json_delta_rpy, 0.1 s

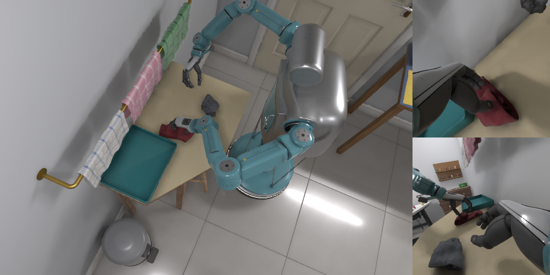R 512 -103 891, -42 72 -55, 80 58 15, 27, tips 15 26 124, 21 67 125, 4 68 125. L 543 130 847, 13 -3 -99, -96 24 -13, 40, tips 15 -20 124, 21 -74 125, 4 -74 126. Base. Camera 464 761 2213, -3 -41 -91, -99 -14 10

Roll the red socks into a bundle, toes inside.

{"left": {"position": {"x": -0.7, "y": 0.5, "z": 4.4}, "rotation": {"roll": -0.4, "pitch": -1.3, "yaw": -0.6}}}
